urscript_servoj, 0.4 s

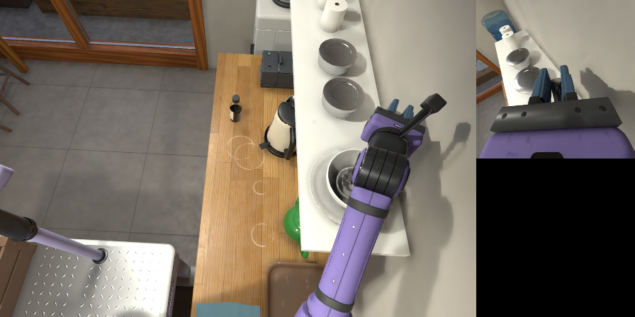R joints -6 72 118 62 -101 48 -167, 884 493 617, 46 86 -24, 88 -47 1, 19. Camera 556 121 1116, 0 44 -90, 100 5 2
servoj([-0.1014, 1.2484, 2.0601, 1.0841, -1.7621, 0.8396, -2.9120])
rq_move(203)

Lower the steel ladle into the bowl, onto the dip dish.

servoj([-0.1057, 1.2467, 2.0452, 1.0775, -1.7465, 0.8597, -2.9195])
rq_move(255)
